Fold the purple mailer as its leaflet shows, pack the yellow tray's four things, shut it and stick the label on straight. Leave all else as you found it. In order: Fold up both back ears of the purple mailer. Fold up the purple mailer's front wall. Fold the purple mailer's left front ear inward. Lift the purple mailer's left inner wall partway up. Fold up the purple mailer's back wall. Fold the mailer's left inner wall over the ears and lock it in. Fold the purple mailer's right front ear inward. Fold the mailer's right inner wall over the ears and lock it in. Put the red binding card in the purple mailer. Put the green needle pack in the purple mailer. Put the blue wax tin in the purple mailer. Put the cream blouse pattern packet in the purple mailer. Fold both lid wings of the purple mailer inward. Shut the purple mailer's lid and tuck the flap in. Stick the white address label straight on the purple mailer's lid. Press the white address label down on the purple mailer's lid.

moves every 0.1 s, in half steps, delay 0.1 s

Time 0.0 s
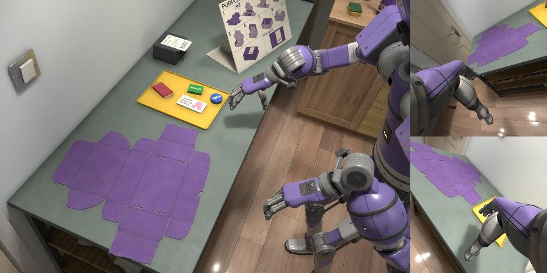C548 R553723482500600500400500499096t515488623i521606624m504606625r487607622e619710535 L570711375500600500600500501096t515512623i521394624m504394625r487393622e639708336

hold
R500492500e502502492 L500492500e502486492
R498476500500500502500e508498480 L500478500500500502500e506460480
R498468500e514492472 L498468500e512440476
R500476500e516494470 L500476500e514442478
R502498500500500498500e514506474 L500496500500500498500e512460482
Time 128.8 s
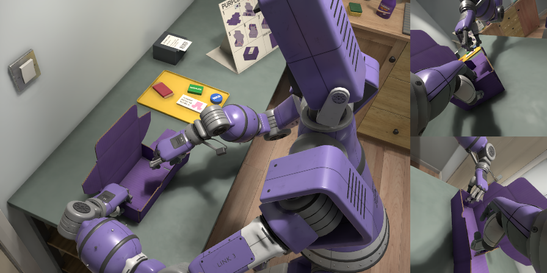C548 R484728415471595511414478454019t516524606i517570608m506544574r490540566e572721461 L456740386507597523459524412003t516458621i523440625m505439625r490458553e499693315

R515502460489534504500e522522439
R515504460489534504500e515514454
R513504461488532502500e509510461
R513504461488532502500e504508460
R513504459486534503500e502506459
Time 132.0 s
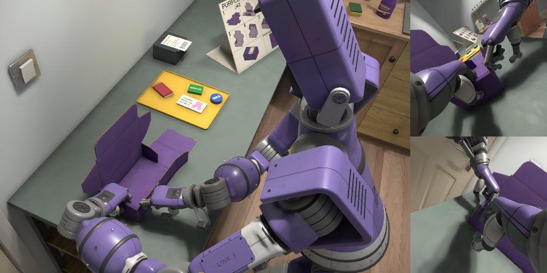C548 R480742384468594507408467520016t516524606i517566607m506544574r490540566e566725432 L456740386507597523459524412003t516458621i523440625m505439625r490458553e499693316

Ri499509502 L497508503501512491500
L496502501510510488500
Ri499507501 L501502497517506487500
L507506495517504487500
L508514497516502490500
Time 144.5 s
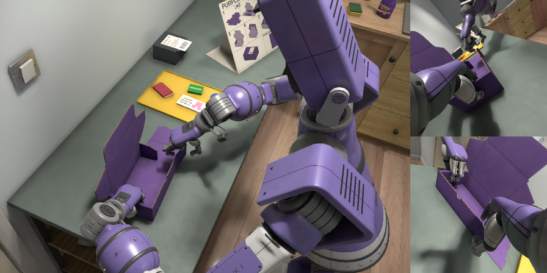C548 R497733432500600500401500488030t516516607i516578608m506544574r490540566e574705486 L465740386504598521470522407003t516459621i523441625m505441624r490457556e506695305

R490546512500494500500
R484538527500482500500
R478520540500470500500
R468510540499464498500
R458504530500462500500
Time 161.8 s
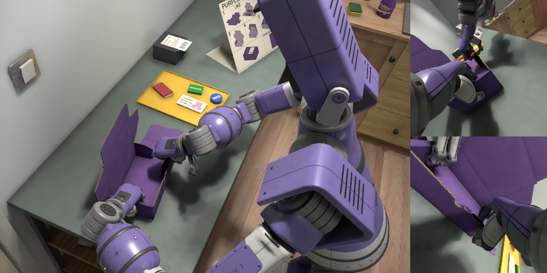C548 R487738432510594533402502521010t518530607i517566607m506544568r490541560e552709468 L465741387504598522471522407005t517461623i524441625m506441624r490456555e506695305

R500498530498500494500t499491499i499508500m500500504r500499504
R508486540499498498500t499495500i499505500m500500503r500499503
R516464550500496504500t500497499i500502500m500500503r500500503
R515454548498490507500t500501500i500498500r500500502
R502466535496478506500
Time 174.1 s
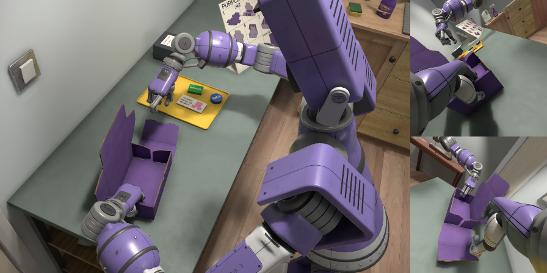C548 R478714464488597479452476416030t516516607i516578608m506544574r490540566e564682499 L465741387504598521471521407003t518462623i524443625m507444623r490456555e506695305

hold
hold
hold
R498542511498492501500
R498582522498484501500
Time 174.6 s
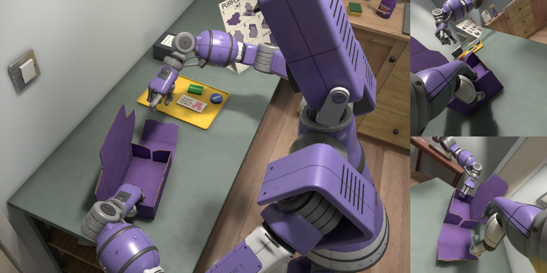C548 R478716464488597478454475415030t516516607i516578608m506544574r490540566e564683498 L465741387504598521471521407003t518462623i524443625m507444623r490456555e506695306

R498600529497482499500
R497596527496480501500
R497592516496482501500
R494584500496484501500
R489558470502490499500e475512477
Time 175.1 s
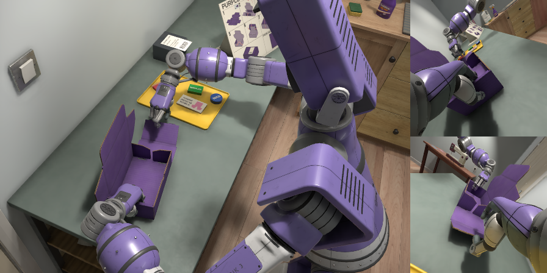C548 R478739469491596473467472410030t516516607i516578608m506544574r490540566e558690492 L465741387504598521471521407003t518462623i524443625m507444623r490456555e506695305

R486530445511496496500
R490496450519500495500
R493470469521500494500
R493456475519500493500
R491454469517500494500
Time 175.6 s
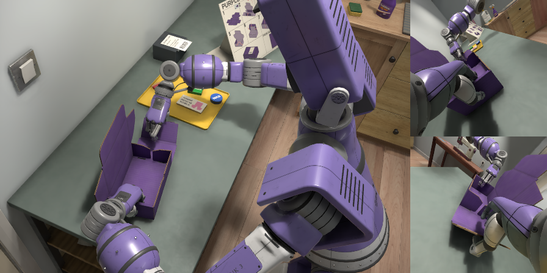C548 R476740459495599485470484406030t516516607i516578608m506544574r490540566e554691490 L465741387504598521471521407003t518462623i524443625m507444623r490456555e506695305

R492470477511500496500
hold
hold
hold
hold
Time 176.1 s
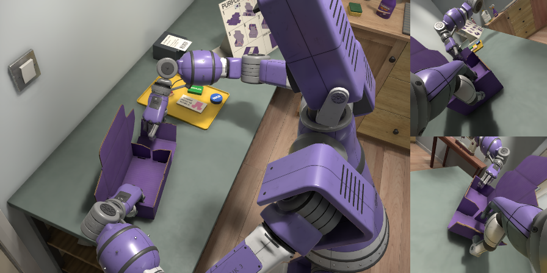C548 R475735456497600492469492405030t516516607i516578608m506544574r490540566e553688491 L465741387504598521471521407003t518462623i524443625m507444623r490456555e506695305

R498510505489500504500
R498518511479500508500
R499522515475502507500
R499520513475500507500
R498518505477500506500
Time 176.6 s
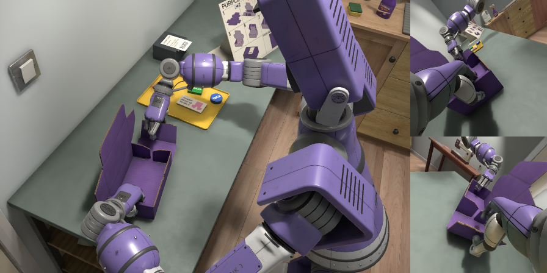C548 R475738458493597477470476408030t516516607i516578608m506544574r490540566e554691490 L465741387504598521471521407003t518462623i524443625m507444623r490456555e506695305

R497518499479500508500
R498516494479500508500
R498512494481500505500
R496498489496500500500t500501499
R493482481513500495500
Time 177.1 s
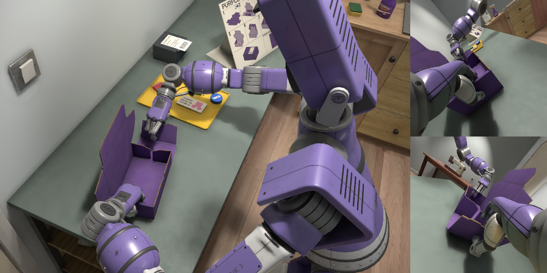C548 R475741456487591461472459413030t516516607i516578608m506544574r490540566e555695486 L465741387504598521471521407003t518462623i524443625m507444623r490456555e506695305

R491472476527500492500
R492472471530500489500
R491474463532500488500e481468511
R489476457534500488500
R488480455534500488500r500499500
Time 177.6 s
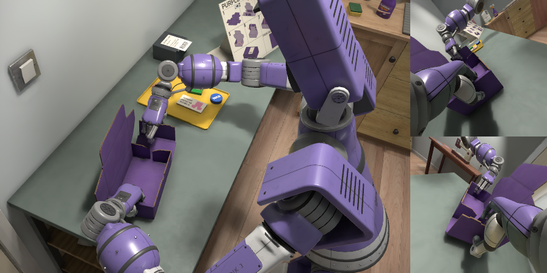C548 R474734450496599488470487406031t515515607i516578608m506544574r490541566e552688489 L465741387504598521471521407003t518462623i524443625m507444623r490456555e506695305

R488486455530502489500
R489494457526502490500t502503499
R490498461524502491500
R492502471514502493500t503505499
Rt504505498r499498500
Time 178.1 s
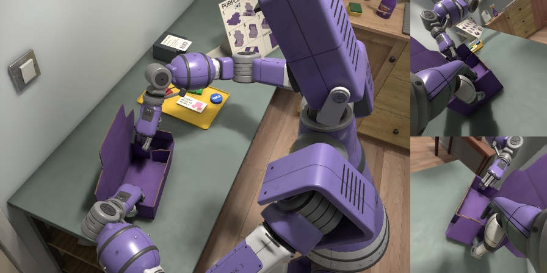C548 R472730442502599512470512405033t514513608i516578608m506544574r490541566e544684487 L465741387504598521471521407003t518462623i524443625m507444623r490456555e506695306

Rt504506498
Rt505506498
hold
Rt506507497
Rr500498500
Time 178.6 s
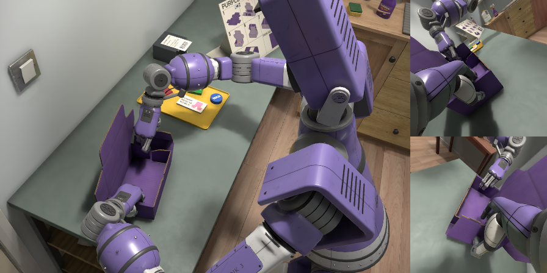C548 R472730442503599513470514406032t514514608i516578608m506544574r490541566e543683486 L465741387504598521471521407003t518462623i524443625m507444623r490456555e506695305

Rt506507497
hold
Rt506506497
Rt506506497
Rr499498502
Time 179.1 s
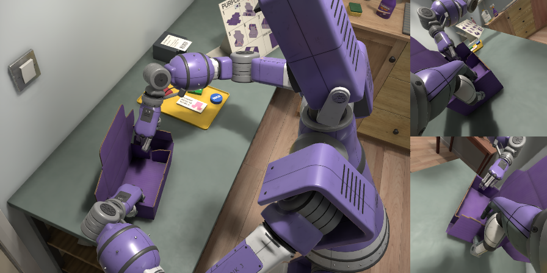C548 R472729442502599514470514405030t515516607i516578608m506544574r490540565e542683486 L465741387504598521471521407003t518462623i524443625m507444623r490456555e506695305

Rt506506497
Rr499498503
R497516499490504497500t507506497
R501516515477504500500
R504514533463504505500r499498504
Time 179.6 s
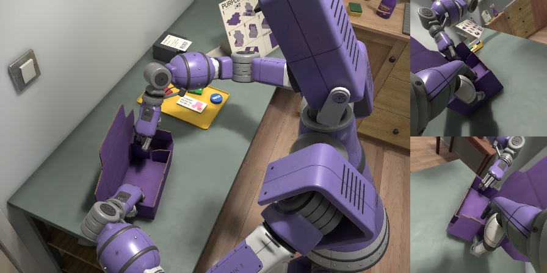C548 R472729443500600508471508405029t516517607i516578608m506544574r490540565e545684487 L465741387504598521471521407003t518462623i524443625m507444623r490456555e506695305

R506508545460504506500
R507496555462506507500t505503498
R509474565467510508500
R507450572475516507500t501499499r500499502
R503430567486524503500t496496501r501501499e537470537
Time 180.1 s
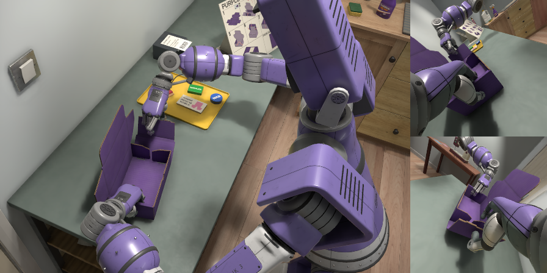C548 R474725455492598481467479408025t522521605i516578608m506544574r489538569e554687492 L465741387504598521471521407003t518462623i524443625m507444623r490456555e506695305

R500430551496526499500t495495502r501502498
R499458526499516498500t495496502r501502497
hold
R496502501
hold
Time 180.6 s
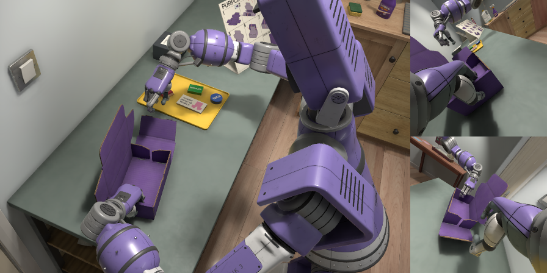C548 R475714464489597478454476414029t516517607i516578608m506544574r490540566e560681498 L465741387504598521471521407003t518462623i524443625m507444623r490456555e506695305

hold
Rt501497505i500504507m500500507
Rt502489513i502514515m499507526
Rt500479516i505523515m499532545
Rt497477511i505521508m500556542
Rt499484503m501550523
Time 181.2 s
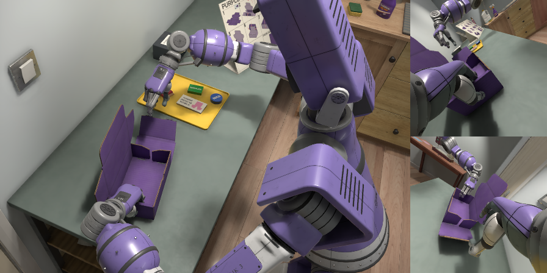C548 R475714464489597478455476414052t518505620i518594623m505551603r490540566e560681498 L465741387504598521471521407003t518462623i524443625m507444623r490456555e506695305

Rt499492500i504504500m501533505
Rt500496499m501514499
hold
hold
R507510525502490499500t499506502i500496501m500496500
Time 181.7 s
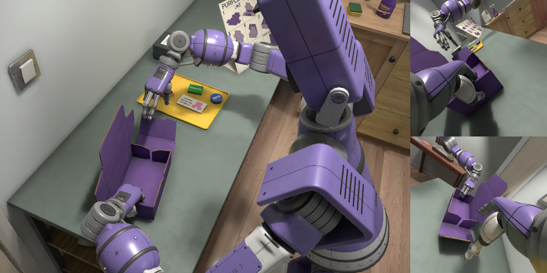C548 R475714464489597478455476414096t516488623i524604625m507606625r490540566e560681498 L465741387504598521471521407003t518462623i524443625m507444623r490456555e506695305

R515518548506480498500t499512501i500490500m500490500
R519520557506476498500t500514501i500489500m500488500
R519518557506474498500m500488500
R519518557508474497500i500492499m500488500
R517524551507476495500i500495500m500490500
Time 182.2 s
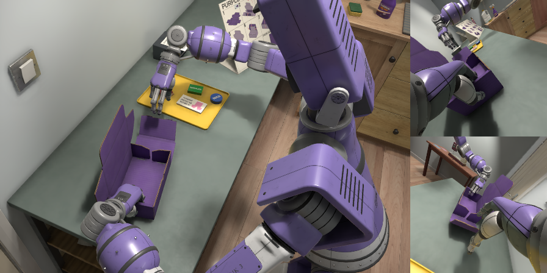C548 R480718477493598481472480406074t515503627i523592625m507592625r490540566e557679498 L465741387504598521471521407003t518462623i524443625m507444623r490456555e506695305

R510544526503484497500t500502498i500495500m500495500
R501560502t500504499i500499500m499500500
R497546492t500507500i500494500m500496499r500500499
R496518495t500501500i500498500m500498500r499500500
R493508481t500504500i500498500
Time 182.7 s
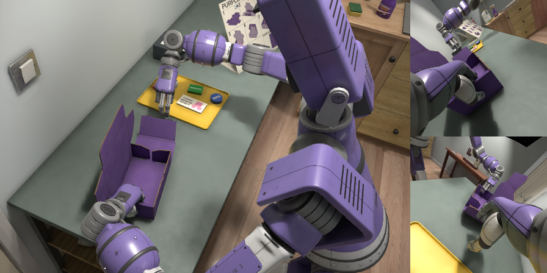C548 R482727481497598482481482404062t515508624i523585625m506584625r490540566e554681495 L465741387504598521471521407003t518462623i524443625m507444623r490456555e506695305

R490512461t500515499i500494500m500494500r500500499
R488510443t500502500i500499500m500501500r500500501e502510495
R487506435496500501500i500501500m500502500e500510494
R487502435490500502500m500505501r500500501e498516490
R487502435482500502500m500504501e497522486
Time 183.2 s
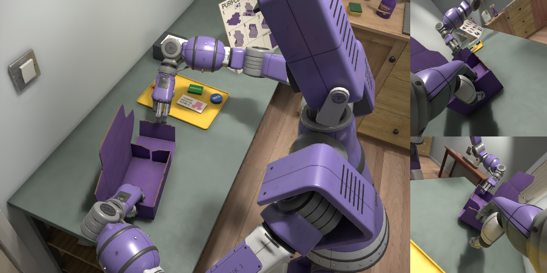C548 R480729468496598481481480404055t515512624i523582625m506581625r490540566e554685493 L465741387504598521471521407003t518462623i524443625m507444623r490456555e506695305

R486500439476500505500
R487498441470500507500
R487500441468500505500
R488502443470500505500m500499500
R491504463481500505500
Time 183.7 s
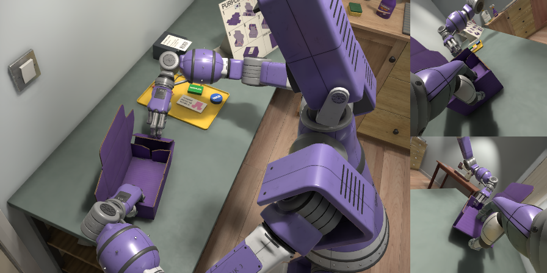C548 R477728450492590458482457412058t515511624i523583625m506584626r490540566e553692488 L465741387504598521471521407003t518462623i524443625m507444623r490456555e506695305

hold
hold
hold
R497502499
R495506493494500500500
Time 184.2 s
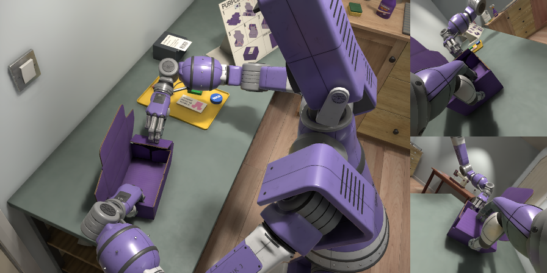C548 R476728447490587453483451414057t515511624i523583625m506583625r490540566e553693487 L465741387504598521471521407003t518462623i524443625m507444623r490456555e506695305

R494512483480500503500m500501500
R492514473478500504500
R492510467488500502500
R490516461502498499500
R488536455511494496500
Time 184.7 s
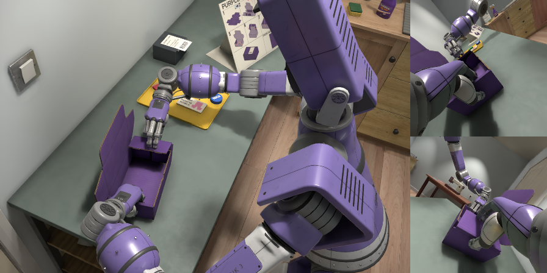C548 R475730439489581443484442420058t515511624i523583625m506584625r490540566e552698482 L465741387504598521471521407003t518462623i524443625m507444623r490456555e506695305

R489544464518494496500t500504500i500498500m500498500
R494534483518498498500t500509500i500496500m500495499r500500498
R497520499516500498500r500500497
R497516503514500497500i500495500e497490510
R497512503510500498500i500494500m500496500e496490508
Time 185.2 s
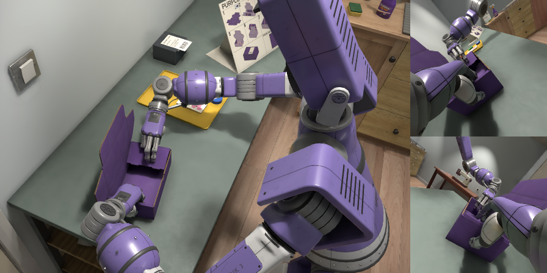C548 R474737435492589454485454413051t515515624i524581625m506581625r490540564e549698480 L465741387504598521471521407003t518462623i524443625m507444623r490456555e506695305

R499512503510500498500t500505499m500496500r500500499
R499512503509500497500t500505499i500495499m500496500
R499510503508500497500t500506499i499495499m500497500
R500508504508500497500m500497500
R500508504509500497500t500505500i500496500
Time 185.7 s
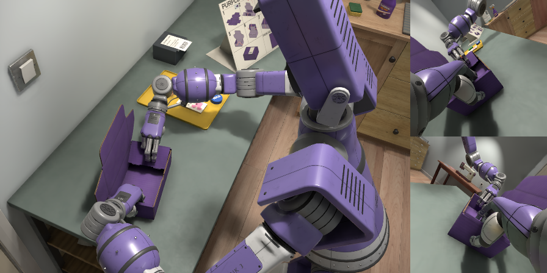C548 R474738436493592462485462409043t516519624i523576625m506576625r490541561e549695482 L465741387504598521471521407003t518462623i524443625m507444623r490456555e506695306

R500508504508500497500t500505500m500497500
R500508506505500496500t500505500i500496500m500497500
R500508506503500497500i500495500m500496500
R500508504t500504499
Rt500504499i500494499m500495499
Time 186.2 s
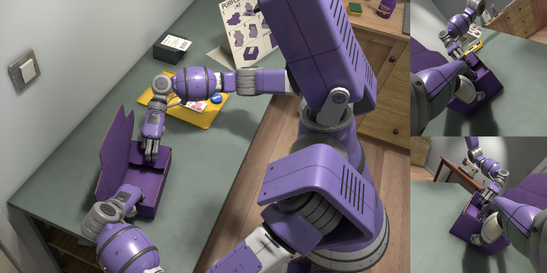C548 R474739437494594468485467407037t516523624i524574626m506574625r490541561e549694483 L465741387504598521471521407003t518462623i524443625m507444623r490456555e506695306

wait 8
Rm500497499
hold
hold
hold
R500518504501500497500
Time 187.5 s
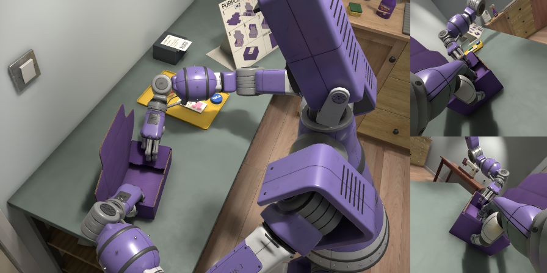C548 R474739437494594468485467407036t516523624i524573625m506573625r490541561e549694483 L465741387504598521471521407003t518462623i524443625m507444623r490456555e506695306

R499528503506500498500
R500530504509502497500t500504500
R500528506511502494500t500505500i499497500
R502524510
R501520515502500495500t500504499
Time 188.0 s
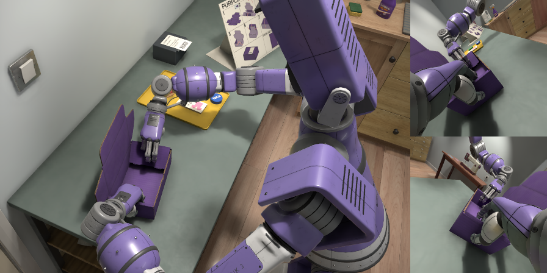C548 R474739437494596474485474405033t516524624i524572625m506572624r490542560e548693483 L465741387504598521471521407003t518462623i524443625m507444623r490456555e506695306

R502516516
R502512516
hold
hold
hold
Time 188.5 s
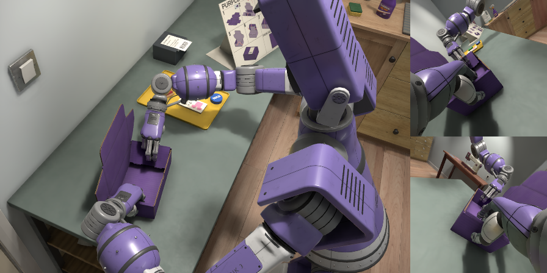C548 R474739438494597475485474405032t516527623i523574625m506573625r490541561e548693483 L465741387504598521471521407003t518461623i524442625m507444623r490456555e506695306

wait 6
R499510496490502497500i500497499
R497508486482502498500t499497501i500498500m500499500r500499503
R497508486485500499500t499494501i500501500m500501500r500498504
Rt500503500i500499500m500499500r500499505
R500510500499500498500t502518496i499493499m500493499r500500502
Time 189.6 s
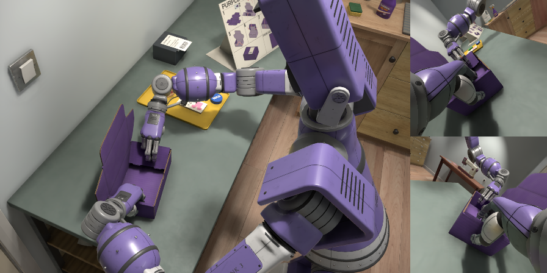C548 R474738437493594467485466407037t515521624i523573625m506573625r490540562e549695482 L465741387504598521471521407003t518462623i524442625m507444623r490456555e506695306

R500510506503500497500t502521495i499492499m499491498r500501500
R500510506t502520495i499492499r500501498
Rt502519495i500494499m500494499r500501498
Rt502518495m500495499r500500498
Rt502518495i500495499m500495499
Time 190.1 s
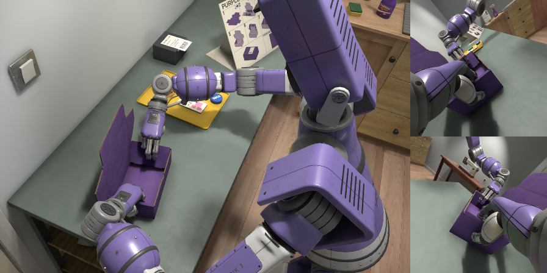C548 R474739438493595469485468406023t515528624i523566625m506566624r490542560e549694483 L465741387504598521471521407003t518461623i524442625m507444623r490456555e506695306

Rt502519495i500495499m500495499
Rt502520494i500495499m500495499
Rt502522493i499494498m500494498r500500499
Rt502523492i499493498
Rt502524492m500493497
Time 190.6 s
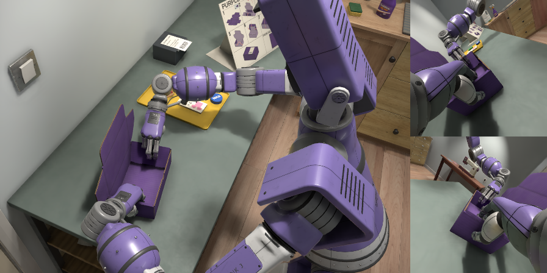C548 R474739438494595469485468406019t515530624i523564624m506564624r490543559e549694483 L465741387504598521471521407003t518462623i524442625m507444623r490456555e506695306

Rt503524491i499493498r500499499
Rt503525491i499492498m499492497
Rt503526490
Rt503527489i499491497r500500499
Rt503528488m500491496
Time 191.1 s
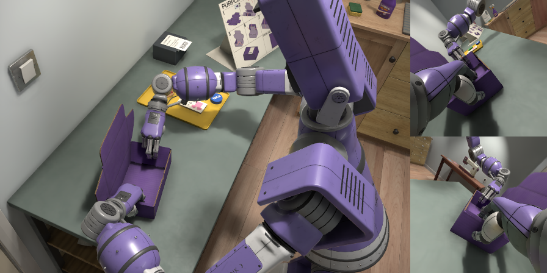C548 R474739438494595469485469406018t515531624i523563625m506563624r489543558e549694483 L465741387504598521471521407003t518461623i524442625m507444623r490456555e506695305

R497506499t504529488i499491497r500500498
R498506507493500498500t504530488i499490497m500490496
R499510515489498500500
R499516515483498500500i499489496
R500522513481502501500t503527488i498487495m499488494
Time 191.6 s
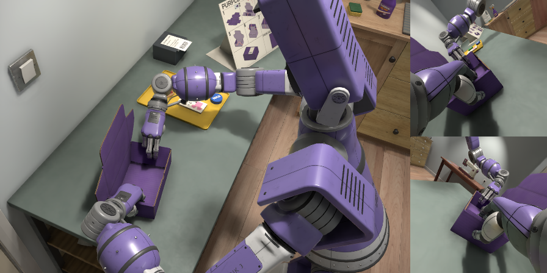C548 R474739439494594466486466407016t516533623i523564625m506564625r489544557e549695482 L465741387504598521471521407003t518461623i524442625m507444623r490456556e506695306

R500528511487502498500
R500532506492502495500
R499534504
R501536502
R501538502504504492500r501499499
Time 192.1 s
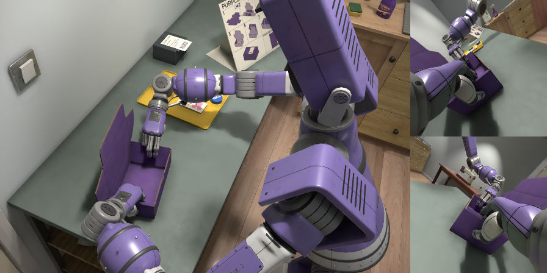C548 R474739439491590458488457410016t516534623i523565625m506564625r489545558e548696480 L466741387504598521471521407003t518461623i524442625m507444623r490456556e506695306

R500538500511504490500
R500540500517502487500
R499540498520502486500
R501540497522502485500e492492503
R501540497520502486500t502525489m500493497
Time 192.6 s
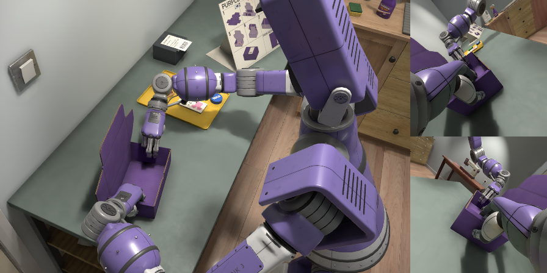C548 R474740439491596472487471405008t517535623i522557623m505558622r490545558e548693483 L466741387504598521471521407003t518461623i524442625m507444623r490456555e506695306

R502538499510502488500i500496499m500497499
Rt502523490
Rm500496498
R501534497
R502532499
R503520501493502492500
R502506506485502493500
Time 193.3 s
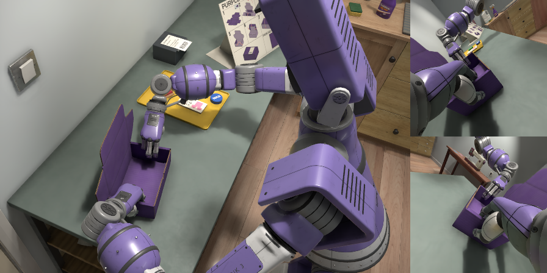C548 R474740440493598480487479403005t516537622i523557623m506557622r490545558e548692484 L466741387504598521471521407003t518461623i524442625m507444623r490456555e506695306

R502502506477502496500
R502502506474502499500t503525489i499489496m500490496
R499508504474502499500
R499514503477502500500t502524490i498487496m500488495
R498522501483502500500i498487495
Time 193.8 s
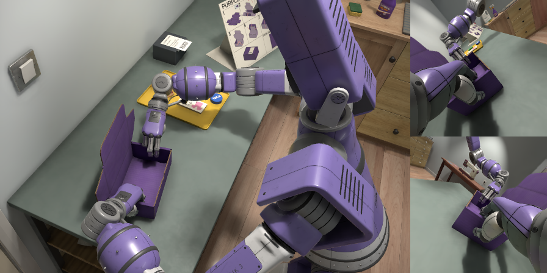C548 R474740440493593464487464408005t517539622i524559624m506559623r490545558e549695482 L466741387504598521471521407003t518461623i524442625m507444623r490456556e506695305

R499528498m499487494
R499530496496500495500
R500532494500500494500t502525489i497488495m498488494
R499532492506500493500
R498534490514502493500
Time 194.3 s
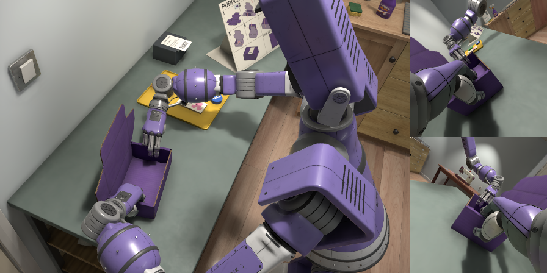C548 R474740440491590458487457411005t517540622i523559625m506559624r490545559e549696481 L466741387504598521471521407003t518461623i524442625m507444623r490456556e506695306

R498536490520502491500
R498536490524500489500
R498538490524500489500
R500538489524500489500r500499499
R501540491517500489500
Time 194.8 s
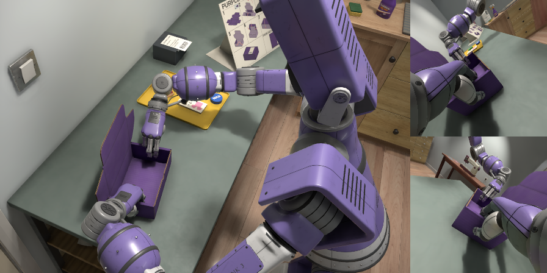C548 R474740440493596474485473405004t517540622i523559625m506559624r490544556e548693483 L466741387504598521471521407003t518461623i524442625m507444623r490456555e506695306

hold
hold
R500528496t501523489i499489496m500490495 L502518499498496494500t501475488i497513494
R500516496t501520491i499490497m500491496 L502506499498490494500t500478490i497512495m498508496
R500502496t501518492i499491497m500492496e494490500 L502496499498488494500t500480492i497511496m499507497
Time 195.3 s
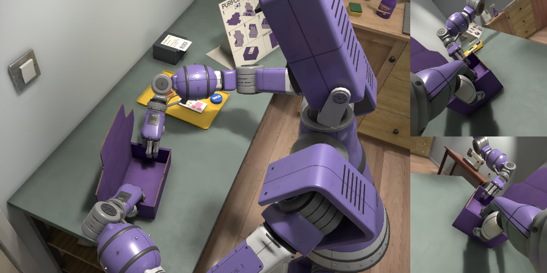C548 R474740440494598479485478404004t517540622i523559624m506559624r490544555e548693484 L466741387504598521473521406004t517461623i524442625m507444623r490456556e506695304

R500490496t501517493i498492497m499492497 L500484500499486496500t501481492i498510496m499507497
R501478497t501516494m499493497 L500474500501486497500t501482493
R501474497499498498500t501515494i499493497 L501474502502488499500i499509496
R501484497 L501486502502492499500t501483493i499508497
Ri499494498m500494497 Lm500507496
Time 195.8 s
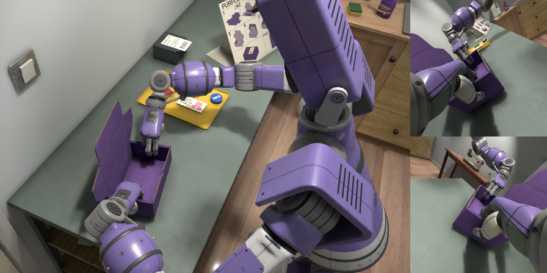C548 R474736440496598480485479403005t517539623i523559624m505559624r490543556e547690485 L466735387503598520484521403004t516462623i523443625m506443624r490456556e507693301

Lt502483494i499507498
Rt500515494i499494498 L503504501500500500500
R499502498t500514494
hold
hold
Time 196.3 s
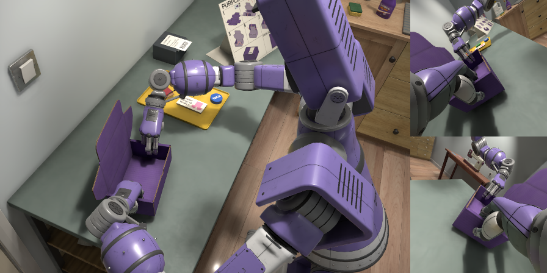C548 R474735440497598480485479403005t517539623i523559625m506559624r490543556e547690485 L466735387503598520485521403005t516462623i524443625m507442624r490456556e508693301

B500496504
L501502502 B499489511
B499481518
B499475523
B499470528
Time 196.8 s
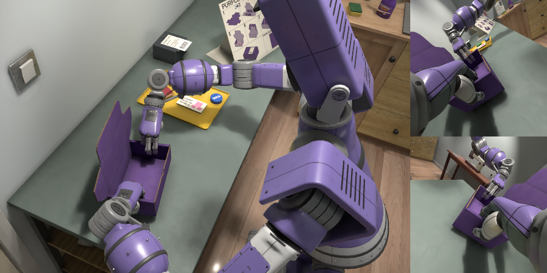C548 R474735440498598480489480403005t517539623i523559624m506559624r490543556e545690489 L468735387503598521489521403005t516462623i524443625m507442624r490456556e514693304

B499467531
B499467531
B499469530
B500473526
B500479521
